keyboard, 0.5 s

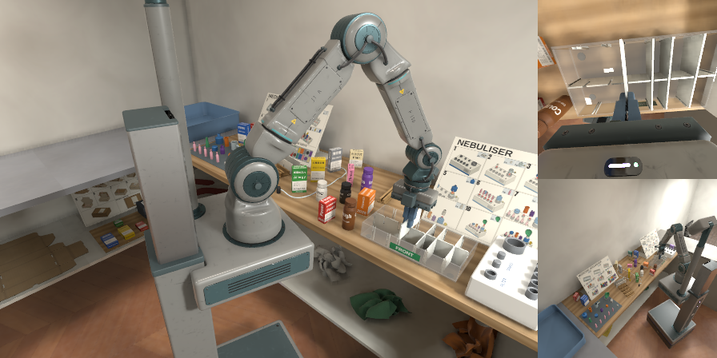R 401 562 776, 0 100 0, 69 0 -72, 2. Base. Camera 1450, -1 46 89, 100 2 0

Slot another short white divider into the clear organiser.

> f37 x2
